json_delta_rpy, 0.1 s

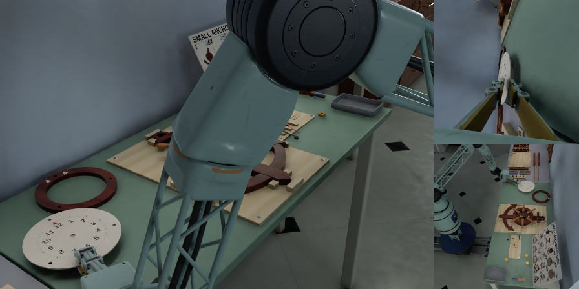R 817 471 28, 89 -39 -24, -22 10 -97, 15. Base. Camera 175 898 657, 53 -71 -46, -80 -60 -1

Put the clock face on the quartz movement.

{"arm": {"grip": 0.00}}
